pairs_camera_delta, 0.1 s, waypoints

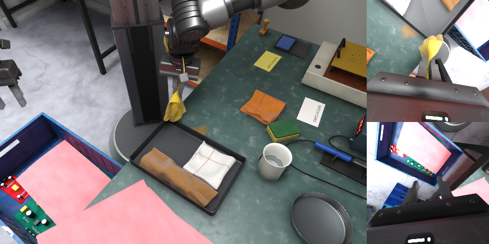R -474 -52 712, 2 69 72, 99 -13 10, 45. L -16 -99 806, -8 59 80, -99 -16 3, 7. Base. Camera 741, 0 -61 -79

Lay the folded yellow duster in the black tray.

R: position x=-1 y=+0 z=+1 rotation rx=+0.3 ry=-0.2 rz=+0.2 | L: position x=-20 y=+14 z=-12 rotation rx=+0.1 ry=+5.3 rz=+7.9 grip=-2 | base forward=+0 left=+0 turn_left=+0.0
